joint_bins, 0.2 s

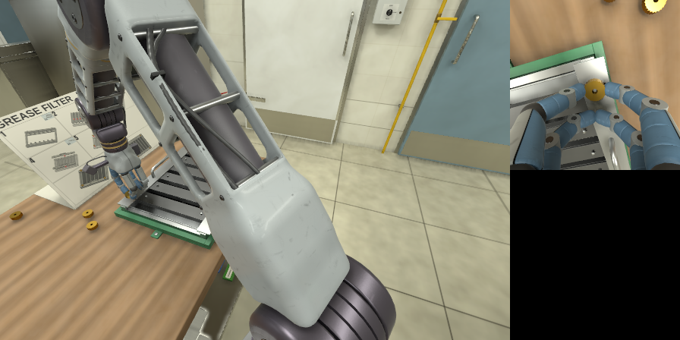R joints 1 39 94 0 47 -9, 889 -7 59, 0 1 -100, 99 13 0, 20, tips 18 -18 146, 18 18 146, -18 6 142, -18 -6 142. Torso joints 392. Base. Camera 277 126 535, 53 -58 -62, -74 -67 0

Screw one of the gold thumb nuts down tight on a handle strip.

128 125 133 129 125 218 10 128 125 130 128 132 130 128 132 130 128 125 130 128 128 128 128
